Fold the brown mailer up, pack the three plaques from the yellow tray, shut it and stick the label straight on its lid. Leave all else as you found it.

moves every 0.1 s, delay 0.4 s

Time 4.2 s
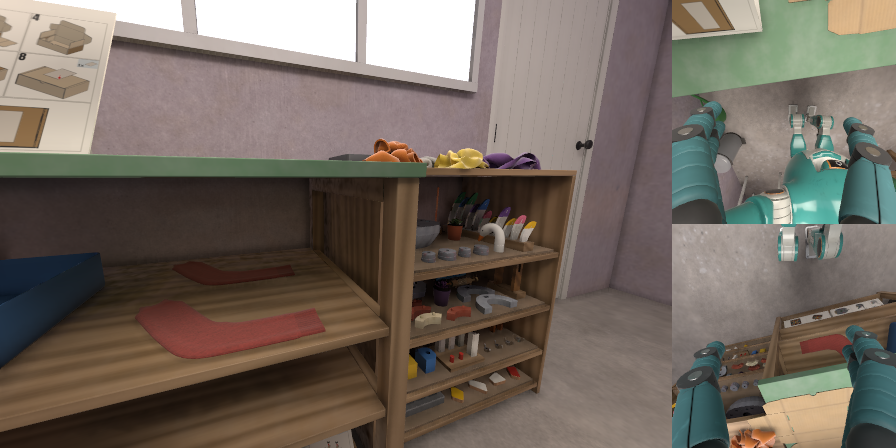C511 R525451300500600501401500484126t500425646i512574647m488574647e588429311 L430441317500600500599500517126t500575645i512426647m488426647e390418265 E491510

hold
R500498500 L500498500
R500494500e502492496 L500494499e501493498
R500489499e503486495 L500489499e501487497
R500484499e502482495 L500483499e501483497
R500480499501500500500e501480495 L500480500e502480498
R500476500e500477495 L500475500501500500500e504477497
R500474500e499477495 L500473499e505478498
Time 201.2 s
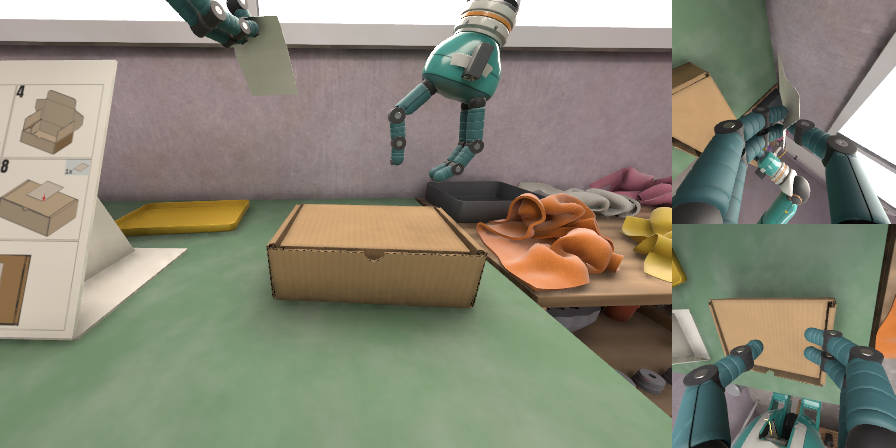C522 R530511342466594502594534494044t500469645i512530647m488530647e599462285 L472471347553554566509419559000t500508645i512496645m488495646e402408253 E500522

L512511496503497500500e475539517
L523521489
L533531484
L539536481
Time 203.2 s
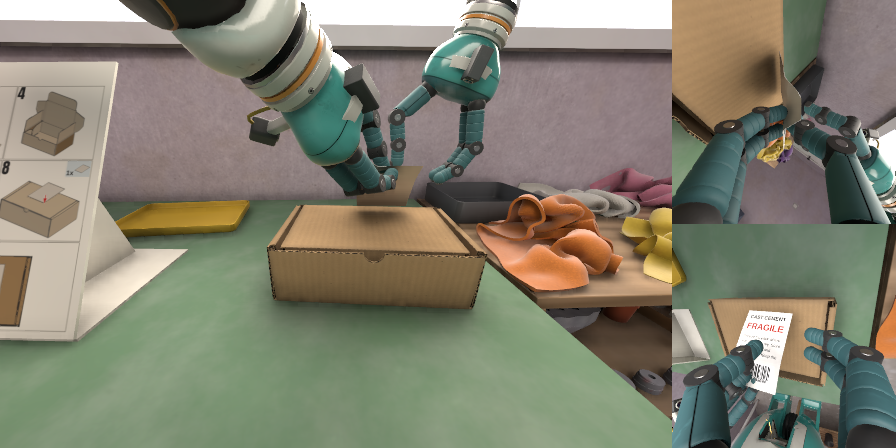C522 R530512342466594502594534494044t500469645i512530647m488530647e599462285 L514511328553554566509419559000t500508645i512496645m488494646e415449288 E500522

hold
R492503503 L501502503500498501500
R483507506 L501506503500497502500
R477509505 L501513497
R477509503 L499519490
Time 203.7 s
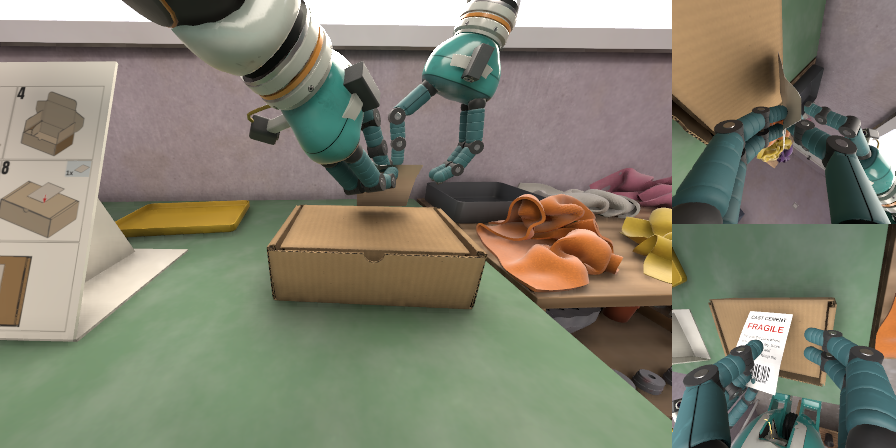C522 R530511342466594502594534494044t500469645i512530647m488530647e599462285 L514511328553554566509419559000t500508645i512496645m488494646e415448288 E500522

R477511501 L499518488e503514504
R477513501 L499515491
R478515501 L500512493
R481515502 L500510494
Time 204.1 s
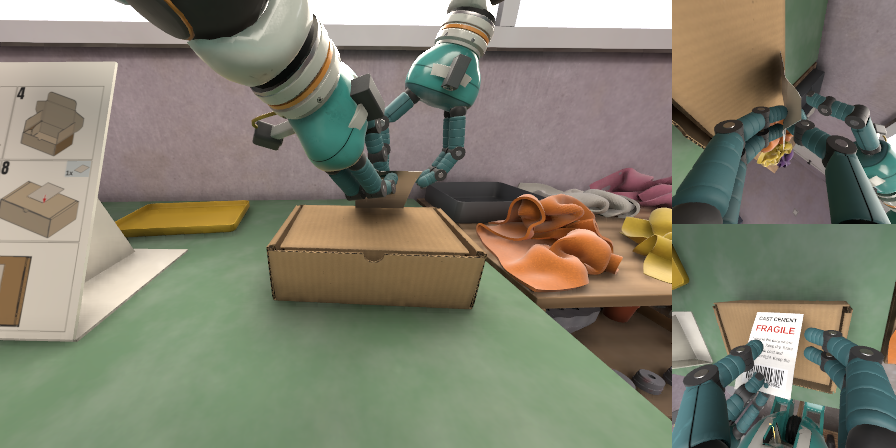C522 R524514344466594502594534494044t500469645i512530647m488530647e594463288 L514514328550555567509420559000t500508645i512496645m488494646e417450289 E500522

R489516501 L500506496
R496515500
R500514500
R501514499
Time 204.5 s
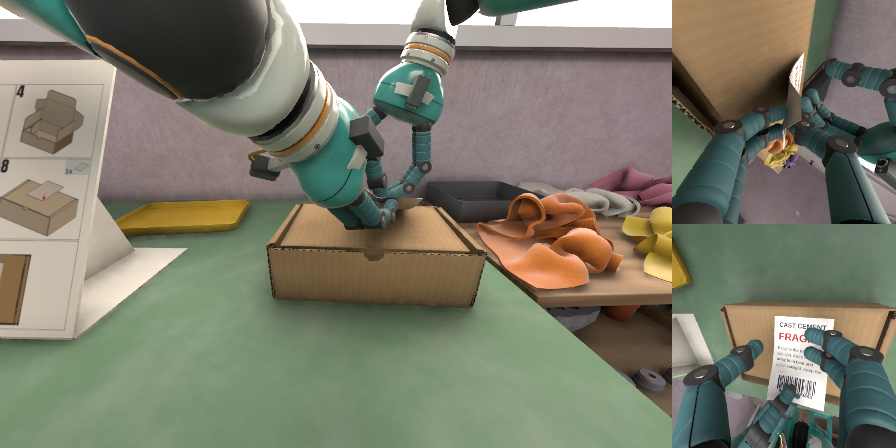C522 R513520344466594502594534494044t500469645i512530647m488530647e586467292 L514521324550555567509420559000t500508645i512496645m488494646e418456290 E500522

R500513499 Lt500493497m500505498
Ri500505502m500504501 Lt500492496i500506497m500506498
Rm500506502 Lt500491496i500507497
Ri500508503 L500499501500500500500m500506498
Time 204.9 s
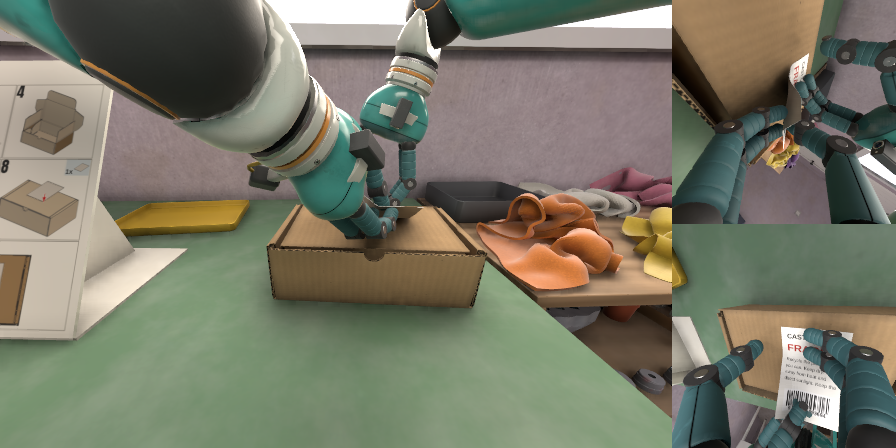C522 R511524345466594502594534494042t500469645i512527645m488528646e585469292 L514522323550555567509419559000t500508645i512496645m488494646e418457291 E500522

Ri500508504m500507503 Lt500493497i500506498m500505498
Ri500509504m500508503 Lt500498499i500502499m500502499
Ri500510504m500509503 L500499500t500501500i500499500m500499500
Ri500511504m500509503 Lt500502500i500497500m500497500
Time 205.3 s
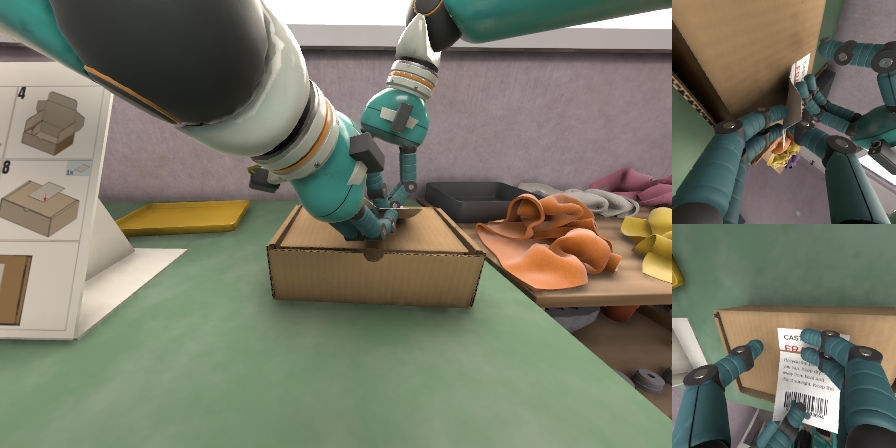C522 R512525345467594503594533494040t500469645i512525644m488526645e585469292 L514522323550555567509420559000t500508645i512496645m488495647e418457291 E500522

Ri500511504m500509503 L500499499t500503500i500496500m500496500
Ri500512504m500510503 Lt500504500i500496500m500495500
Ri500512504 L500498498t500508500i500490500m500490499
Rm500510502 L500497495i500489501m500490499
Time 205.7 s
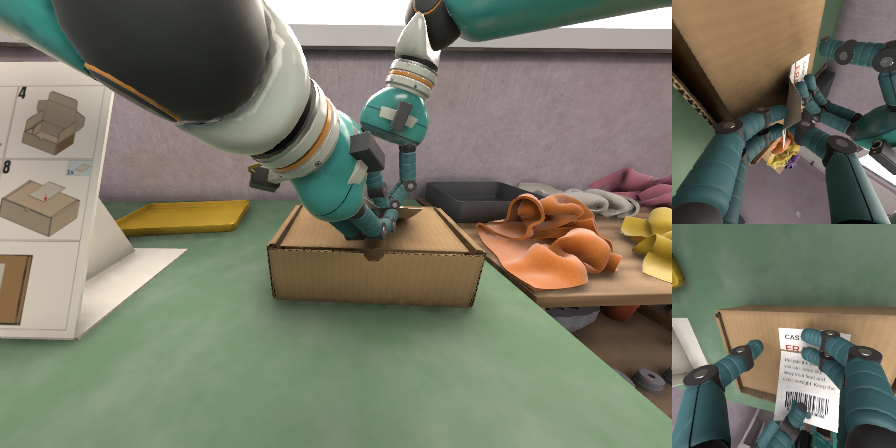C522 R512524345467594503594533494041t500469645i512526645m488527646e585468292 L514522323550555567509420559000t500509646i512495646m488494647e418457291 E500522

Ri500513503m500510502 L500495491i500490500m500492498
L500494487i500496501e500493499
Ri500513503m500511502 L500492482i500501500
Ri500514503 L501490476m500499497
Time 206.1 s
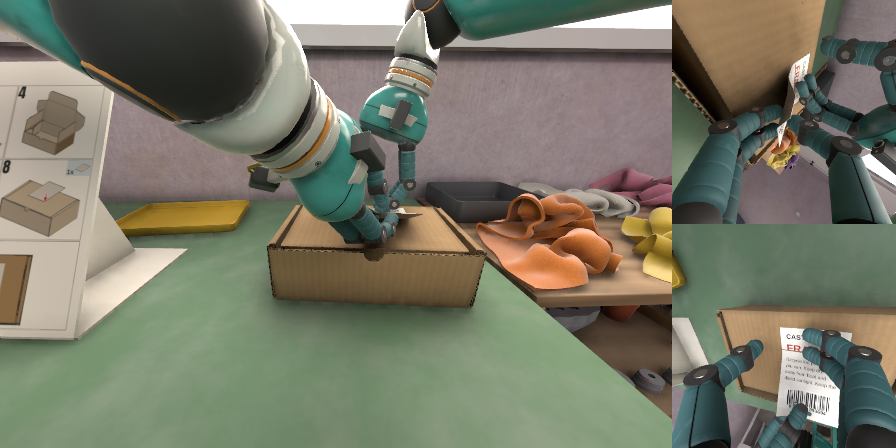C522 R511524345467594503594533494042t500469645i512528646m488528646e585468292 L514522323549555568508419559012t500515646i512487646m488485648e418457291 E500522

R502514501 L500488475m500501497
L499491486
Ri500514503 L500496494i500502500m500502499
Ri500515503 Li500501500
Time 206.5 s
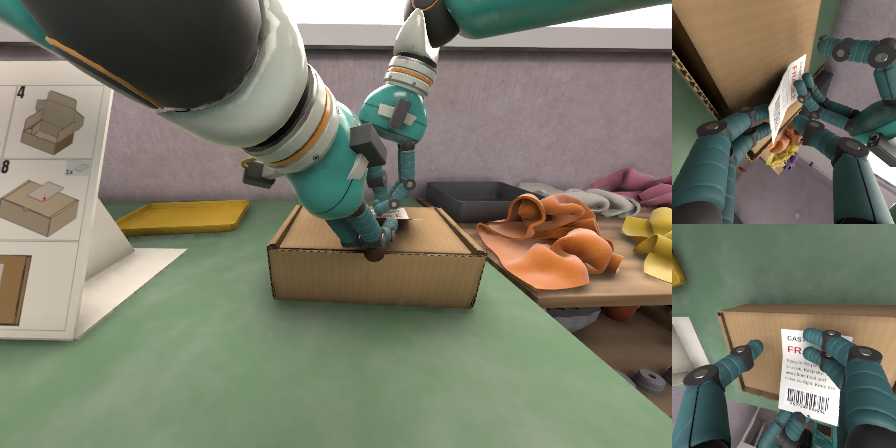C522 R511524344467594502594533494043t500469645i512528646m488529646e585468292 L513520319549554568508419558021t500518646i512481647m488479647e419456290 E500522

Lm500502500
hold
Lm500502501
Ri500516503 L500500503
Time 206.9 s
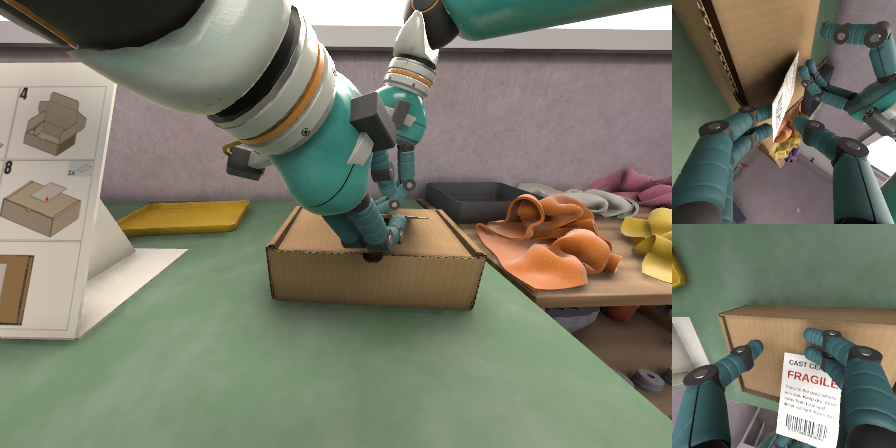C522 R511524345467594503594533494044t500469645i512529646m488530646e585468293 L513517314550554567509419559019t500518646i512483646m488481645e418455290 E500522

L500501504
Rm500509502 Lm500501501
Ri500517503
hold
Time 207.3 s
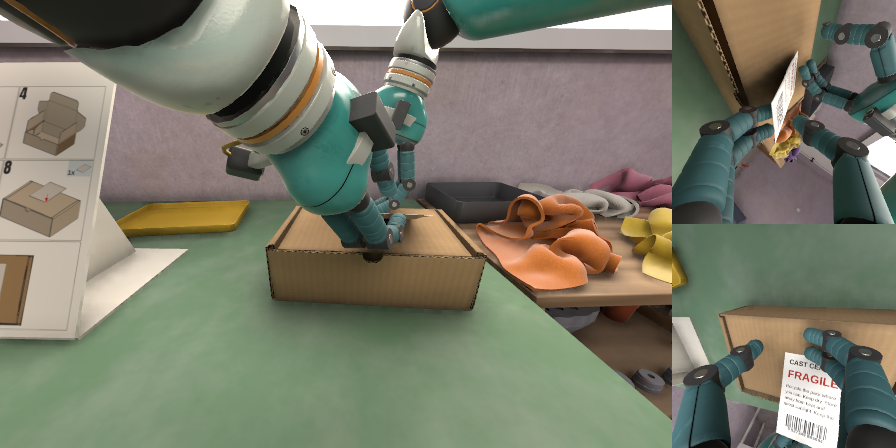C522 R511524345467594503594533494044t500469645i512529646m488530647e585468292 L513517314550555567509420559018t500518646i512483646m488482645e418455290 E500522

hold
Lt500495500i500505500
hold
Ri500518502 Lt500495500i500505500
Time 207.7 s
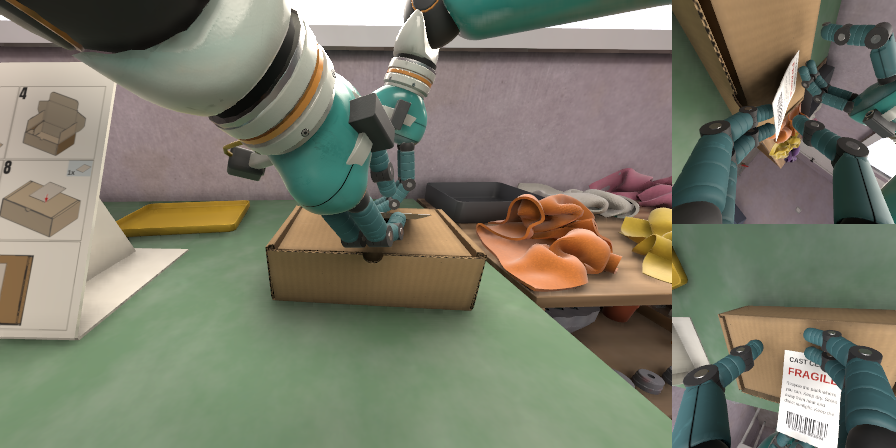C522 R511524345467594503594533494044t500469645i512529646m488530647e585468292 L513517314550555567509420559018t500518646i512483646m488484647e418455290 E500522

Lt500495500i500505500
Lt500495500i500505500
Rm500508502 Lt500495500i500505500
Lt500495500i500505500
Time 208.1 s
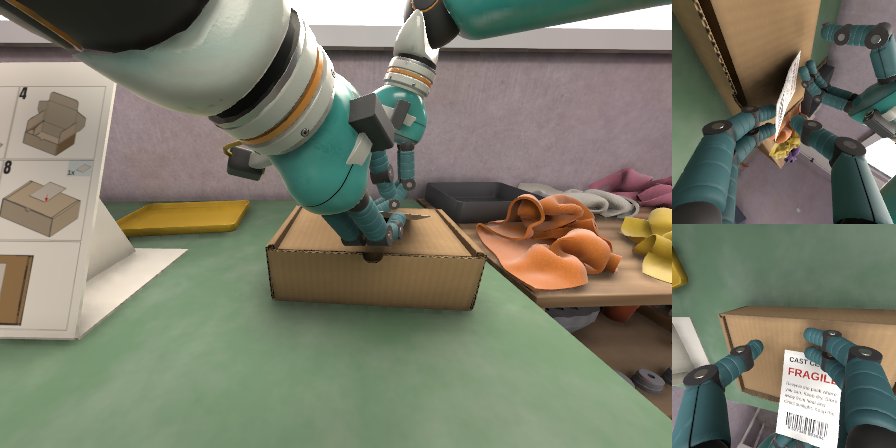C522 R511524345467594503594533494044t500469645i512529647m488530647e585468292 L513517314550554567509420559013t500515646i512486647m488484647e418455290 E500522

Ri500518502 Lt500499499i500501499m500502499
Lt500497498i500502499m500504499
Ri500519502 Lt500494497i500504498m500507498
Lt500496498i500503499m500504499
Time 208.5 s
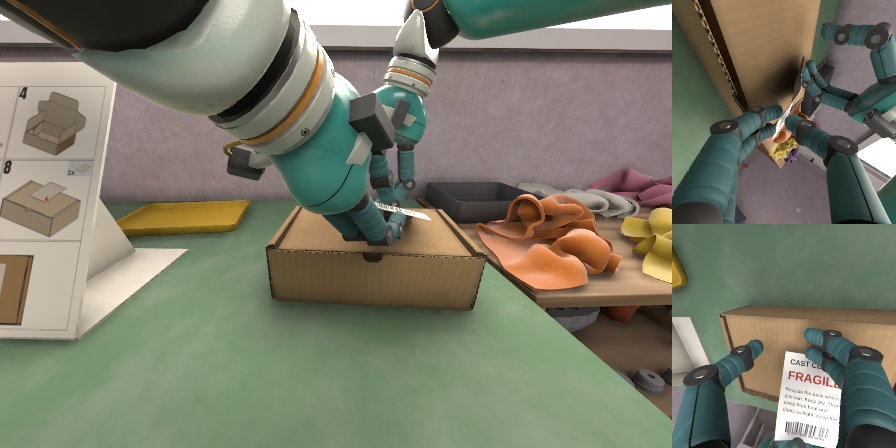C522 R511524345467594503594533494044t500469645i512529646m488531647e585468292 L513517314550554567509420559003t500508646i512492647m488484647e418455290 E500522

Lt500498499i500502499m500502499
Rm500507502 L500497504i500503498
L501489508t500496498i500504498m500502499e500486497
L501484511
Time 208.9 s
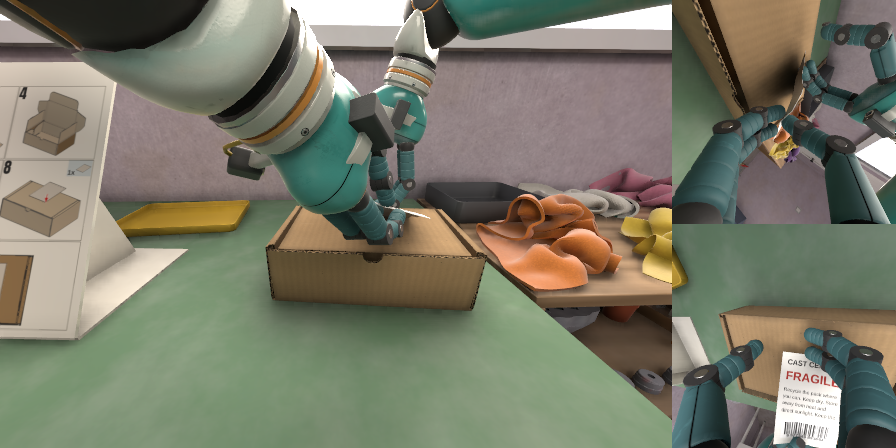C522 R511524345467594503594533495044t500469645i512529646m488531647e585468292 L513517314550554567509419559000t500505644i512494646m488487646e418455290 E500522

Ri500519502 L501484511t500495498i500505498m500503499
L501485508
L501484502m500504499
R503507499i500520502 L500488499t500495498
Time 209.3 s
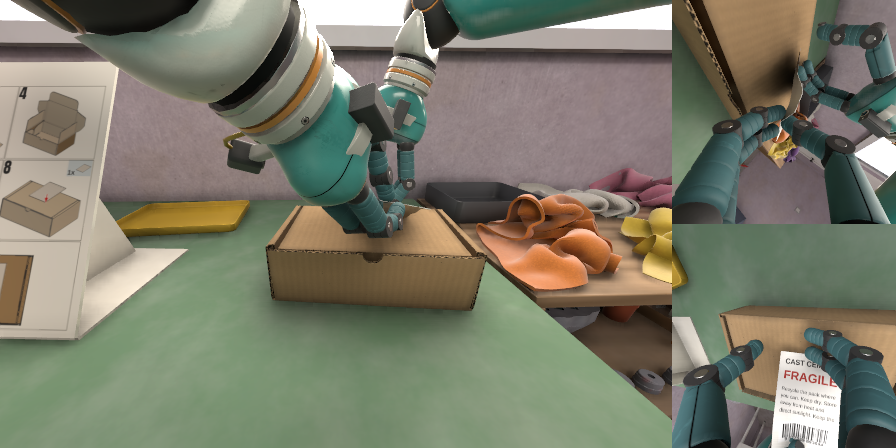C522 R511524345467594503594533495045t500469645i512530646m488531647e585468292 L513514316550554568509419558000t500505644i512494646m488488645e418450289 E500522

R505494497499501501500m500506501 L500495500
R511483496499502501500i500519502m500505501 L500499504t500494497i500506498
R519477496i500512500m500498499 L501500506m500504499e502496499
R525478496i500490499m500495499 L501502508
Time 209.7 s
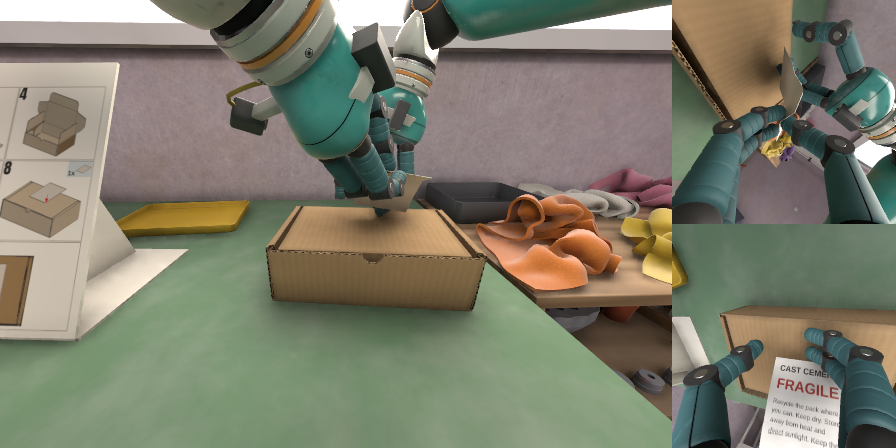C522 R511524345467594503594533495045t500469645i512530647m488531647e585468292 L514507317550554567509419559000t500505644i512494646m488488645e416446288 E500522

R528484496i500484498m500495499 L501504512i500507497
R528488496i500484498 L501505517t500493497m500505498
R528491496 L501506520500501500500
R522495497 L501505516
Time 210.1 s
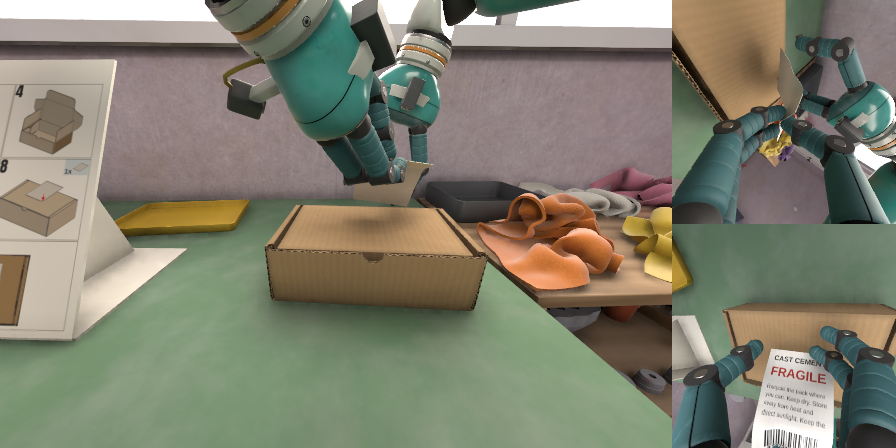C522 R516516343466594503594534493056t500469645i512548648m488535648e591464289 L514506319550554567509419559000t500504644i512494646m488488646e417444287 E500522

R511499498m500499500 L500503508i500507497
Lt500492496
hold
hold
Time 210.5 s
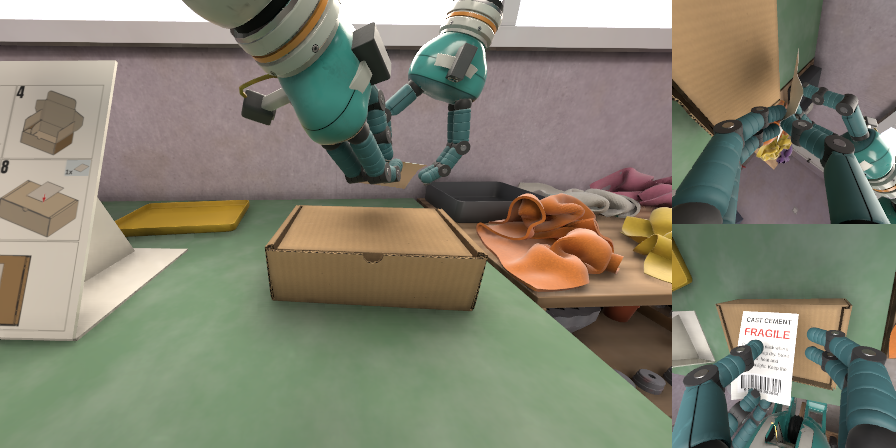C522 R528510341466594503594534493045t500469645i512531646m488531647e600462285 L514508326550554567509419558000t500504644i512494646m488489646e416446287 E500522

hold
hold
R500503500 L500502498
hold
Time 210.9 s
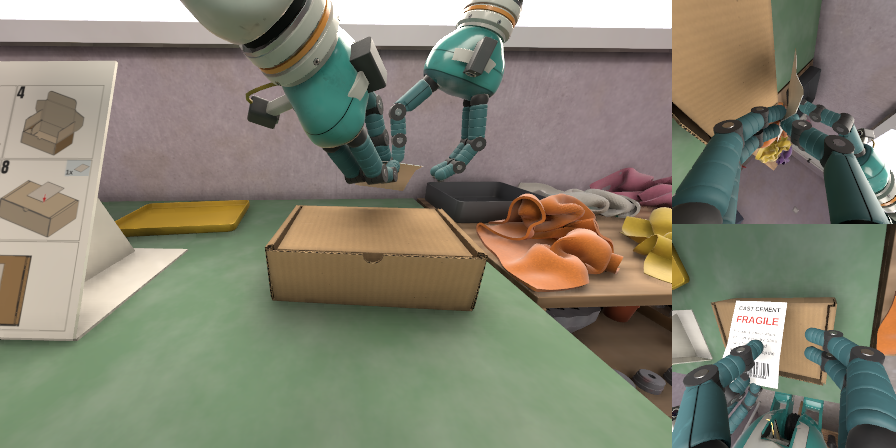C522 R530510341466594503594534493045t500469645i512530646m488530647e600462285 L514508327550554567509419558000t500504644i512494646m488489646e416447287 E500522

hold
hold
R493504503 L500511494e502505502
R486507505 L499522489e504514505
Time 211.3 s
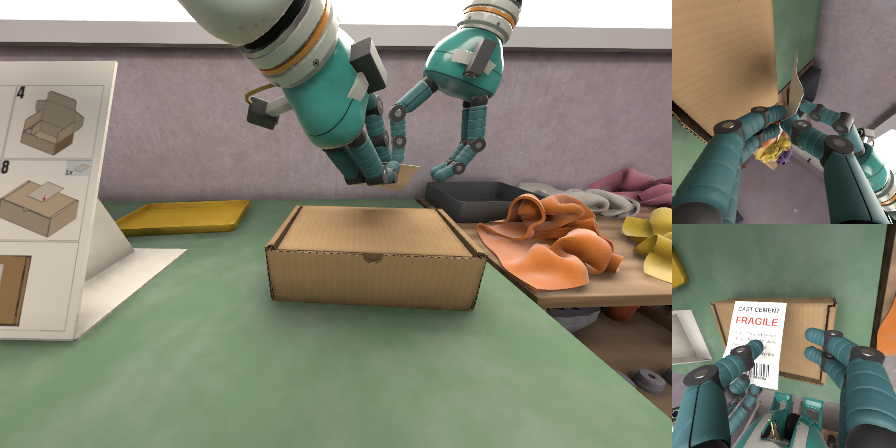C522 R530511341466594503594534493045t500469645i512530646m488530647e600462285 L514508327550554567509419558000t500504644i512494646m488489646e416447288 E500522

R482510505 L499525489499499500500
R481510504 L498521493
R481508503 L500515495
R481510502e486501506 L500513496
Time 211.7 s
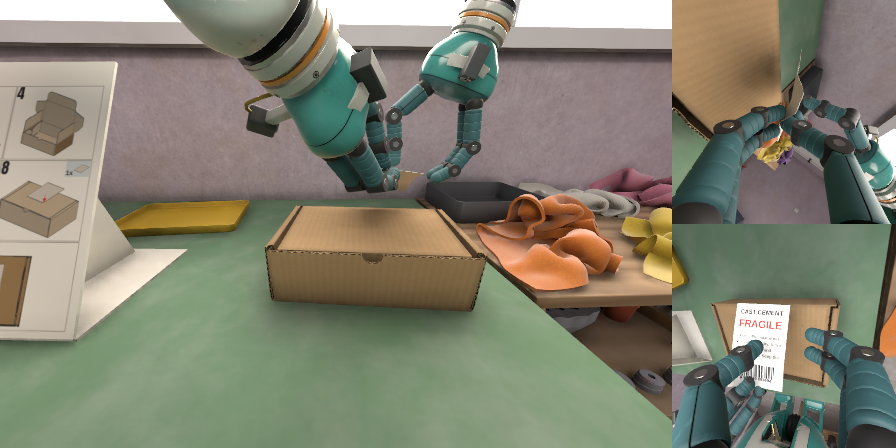C522 R527512342466594503594534493045t500469645i512530646m488530647e598463286 L514512324550554567509419558000t500504644i512494646m488489646e417449288 E500522

R482512501 L500512497
R483512501 L499511498
R484513501 L499510498
R486513501 L500508499
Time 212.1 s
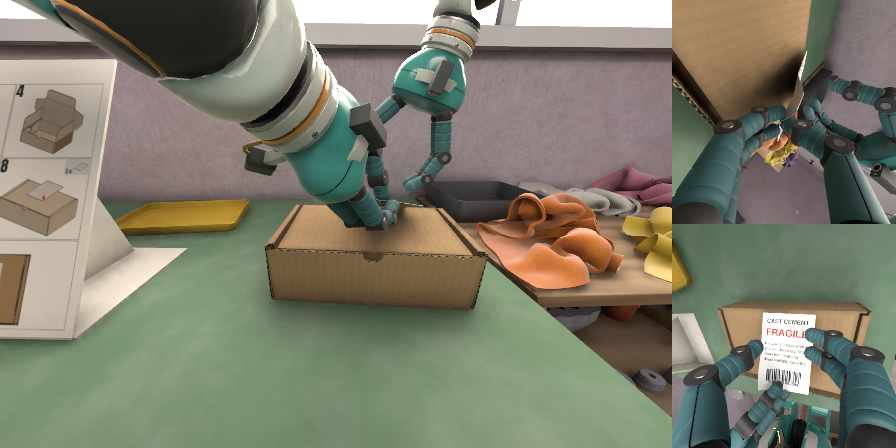C522 R519516343466594503594534493045t500469645i512530646m488530647e592464290 L514519322550555567509420559000t500504644i512494646m488489646e417456290 E500522

R491514501
R497514500
R500514500
R500517500i500501501 Li500509496m500504499
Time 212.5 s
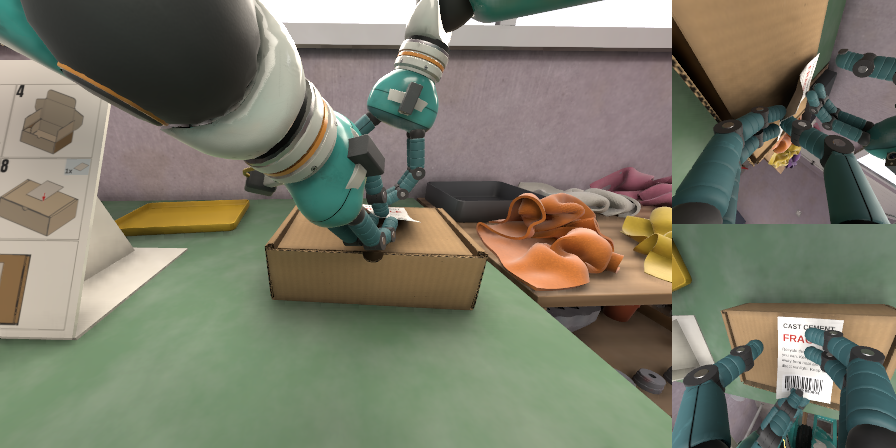C522 R513520344466594503594534493045t500469645i512530646m488530647e588466291 L513523321550555567509420559000t500504644i512494646m488489646e417459290 E500522

R499516500
R498513500i500505503m500504502
R498502499i500507503m500506502 L500501500
R498492496i500509504m500508503
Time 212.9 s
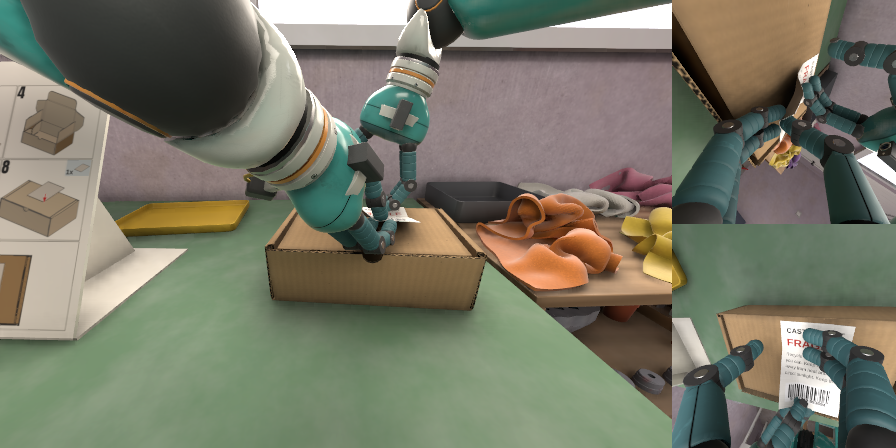C522 R511524344466594504594534493040t500469645i512526644m488526645e586468292 L513524322549555568509420559000t500504644i512494646m488489645e417460291 E500522

R497491482i500509503
R498494471i500506502 L500498501
R499504477i500499500m500499500
R500512491i500497499
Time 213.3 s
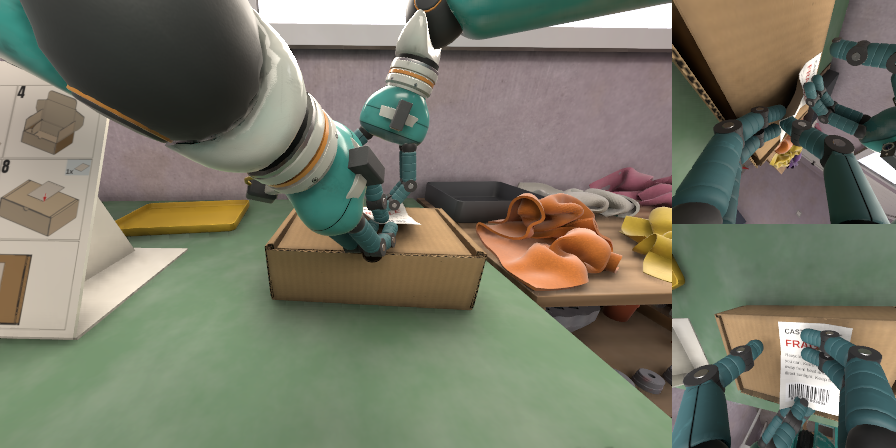C522 R511524344467594503594533493041t500469645i512526645m488528646e586468292 L514524321550555567509420559000t500504644i512494646m488490646e418460291 E500522

R500516498m500498499
R499519499i500499499 L500500501
R498517499
Ri500503502 Li500511495m500502499
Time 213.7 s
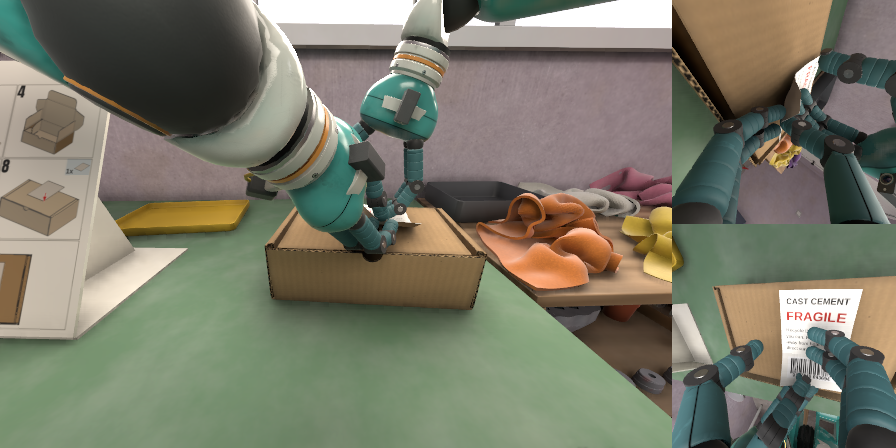C522 R510523335466594503594534493046t500469645i512532647m488531647e591466290 L513524321550555567509420559000t500504644i512493646m488490646e417460291 E500522

R496514499i500505503m500504503
Ri500506504m500506503
Ri500507504m500506504 Lt500494498i500508497m500501500
Ri500508505m500507504 L501498501t500498499i500503499
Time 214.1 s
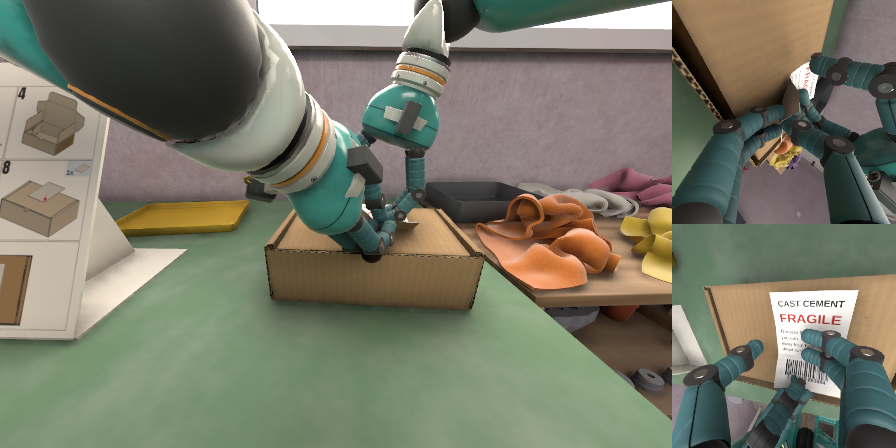C522 R511525335467594504594533493040t500469645i512526644m488526644e591468290 L513524322549555567509420559000t500504644i512493646m488491645e417460291 E500522

Ri500509505m500508504 L501497502t500501500i500499500m500499500
Ri500509505m500508504 L501496503t500502500i500498500m500498500
Ri500510504m500509504 L501496503t500503500i500497500m500496500
Ri500510504m500509504 L501496500t500504500i500496500m500495500
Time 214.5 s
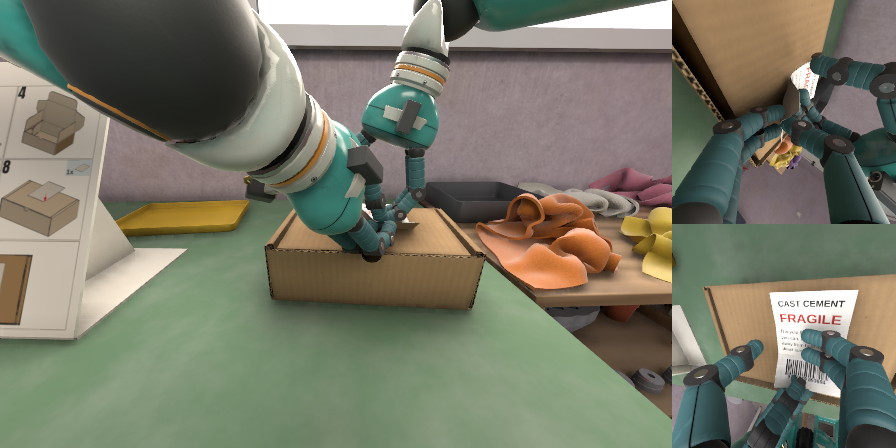C522 R511525335467594504594533493041t500469645i512526644m488526644e591467290 L513524322549555567509420559000t500504644i512493647m488490646e417460291 E500522

Ri500511504m500510503 L500496498t500508500i500493499m500495500
Ri500511504m500510503 L500496496t500508501i500494499m500498501
Ri500512504m500510503 L500496495m500499501
R500501501500500500500m500511503 L500501502t500503501
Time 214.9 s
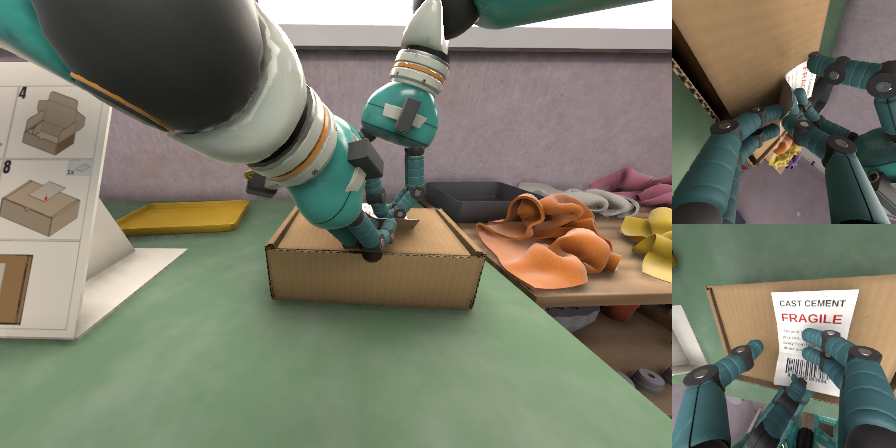C522 R511524335467594504594533493042t500469645i512527646m488527646e591467290 L513523322549555567509420559002t500507644i512489647m488488646e417460291 E500522

Ri500513504m500511503 Lt500502500i500501497
Rm500509502 Li500500499m500501500
Lt500501500m500501500
Rm500504500 Li500501500
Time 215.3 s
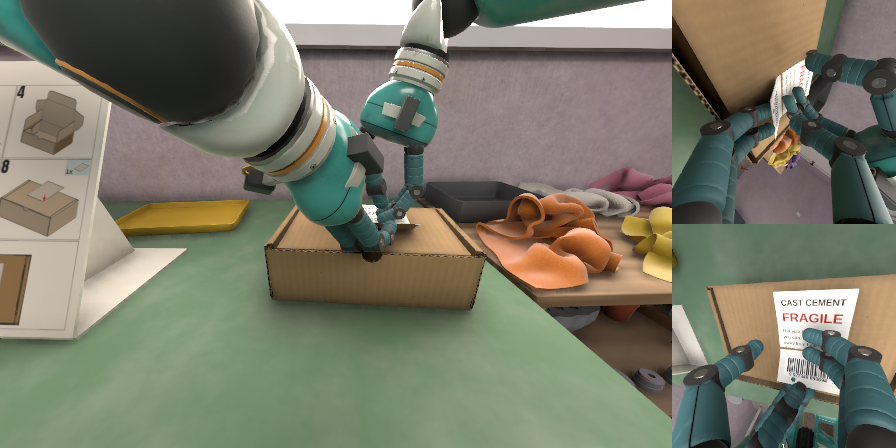C522 R511523335468595504594532493044t500469645i512529647m488530648e590466290 L513522322550555567509420559015t500515645i512483647m488483647e417459291 E500522

Ri500507500m500503500
R502507501 L500501500i500502500
R502511501m500502499
R501514501i500506500m500501499
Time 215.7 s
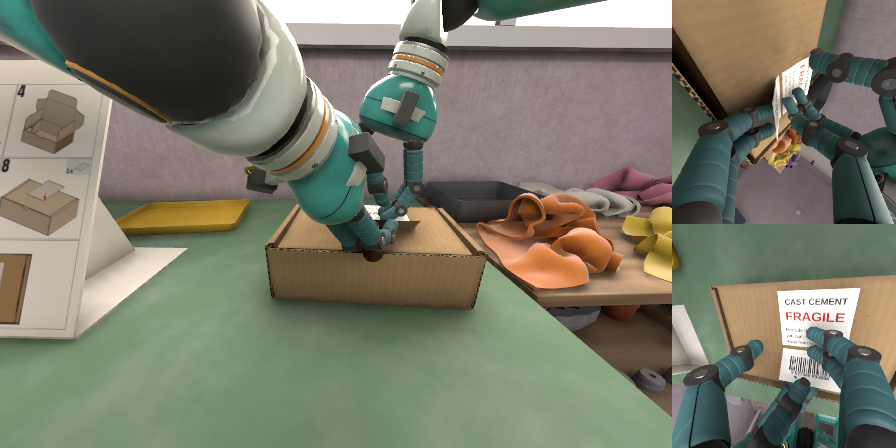C522 R511523335468595505594533493047t500469645i512532649m488534649e591466290 L513522322550555567509420559016t500517645i512483646m488484647e417459291 E500522

R501516501
R500517501i500507501 L501500501
Rm500502501 L501498503
Ri500509502 L501496502i500502500
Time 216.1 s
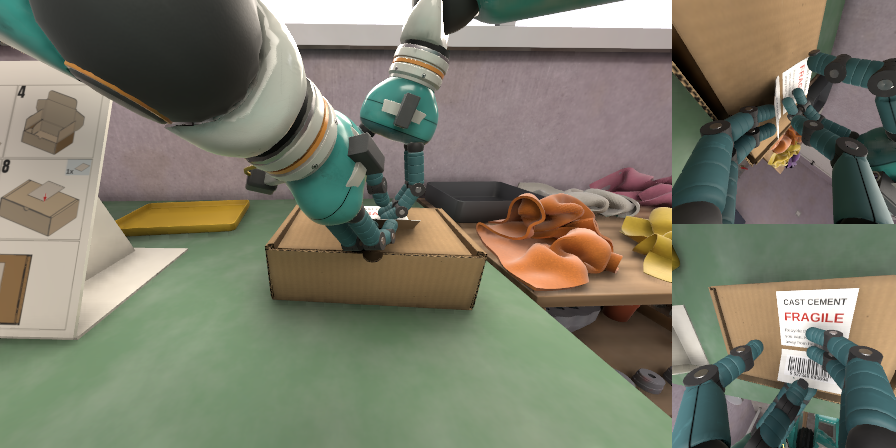C522 R511523335468595505594533493046t500469645i512531647m488532647e591466290 L513522322550555567509420559016t500517645i512484646m488484647e417459291 E500522

Rm500503502 L500494499
Ri500510503m500503503 L500493495i500502500
L500492493
Ri500511503 L500493493i500506498
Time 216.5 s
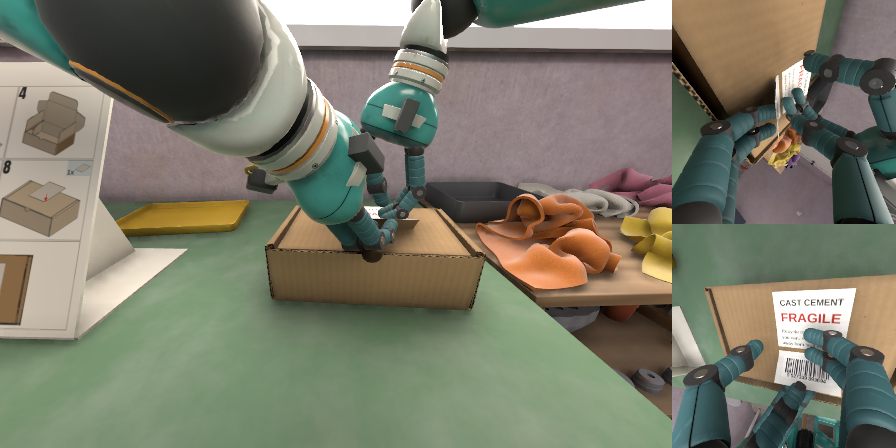C522 R511524335469595505595532493044t500469645i512528645m488530645e591467290 L513522322550555567509420559016t500517645i512484646m488484647e417459291 E500522

Li500508496
Ri500512503m500504503 Li500509496
Li500510495
Ri500512504m500503504 Li500510495
